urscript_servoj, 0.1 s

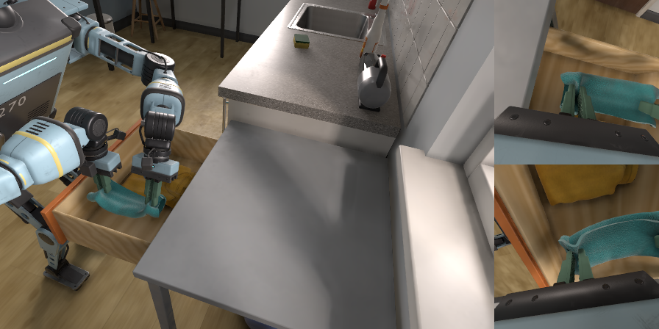R joints 116 32 -93 120 -99 91 -3, 416 -112 782, 0 -6 -100, 100 2 0, 9. L joints 109 4 -81 70 -95 68 -26, 564 -109 785, 1 -44 -90, -100 -3 0, 8. Torso joints 315. Base. Camera 931 -570 1437, -17 72 -67, 95 30 8
servoj([2.0188, 0.5667, -1.6189, 2.0899, -1.7300, 1.5800, -0.0598]) # right
rq_move(234) # right
servoj([1.8973, 0.0745, -1.4214, 1.2267, -1.6574, 1.1942, -0.4491]) # left
rq_move(237) # left
set_torso([0.315])
set_base([0.000, 0.000, 0.0000])

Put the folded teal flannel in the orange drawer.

servoj([1.9866, 0.5641, -1.6542, 2.0737, -1.7784, 1.5444, -0.0563]) # right
rq_move(253) # right
servoj([1.8636, 0.0690, -1.4354, 1.1998, -1.6685, 1.1671, -0.4875]) # left
rq_move(246) # left
